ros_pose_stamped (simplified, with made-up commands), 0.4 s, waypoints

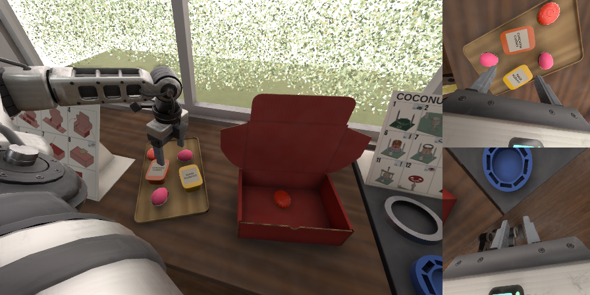R 372 -236 148, 18 0 -98, 0 -100 0, 31. L 328 451 134, -4 12 -99, 97 24 -1, 81. Base. Head 42 40. Camera 104 56 515, 57 51 -65, 66 -75 0
right_pose: {position: {x: 0.3720, y: -0.2361, z: 0.1476}, orientation: {x: -0.996, y: 0.001, z: -0.088, w: 0.002}}
right_gripper: {position: 0.0307}
left_pose: {position: {x: 0.3279, y: 0.4505, z: 0.1344}, orientation: {x: -0.615, y: -0.786, z: -0.035, w: 0.052}}
left_gripper: {position: 0.0809}
base: {forward: 0.0000, left: 0.0000, turn_left: 0.000}
head: {pan: 0.725, tilt: 0.704}

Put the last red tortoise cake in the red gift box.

right_pose: {position: {x: 0.3718, y: -0.2361, z: 0.1475}, orientation: {x: -0.996, y: 0.001, z: -0.088, w: 0.002}}
left_pose: {position: {x: 0.3478, y: 0.5922, z: 0.0813}, orientation: {x: -0.415, y: -0.906, z: -0.036, w: 0.077}}
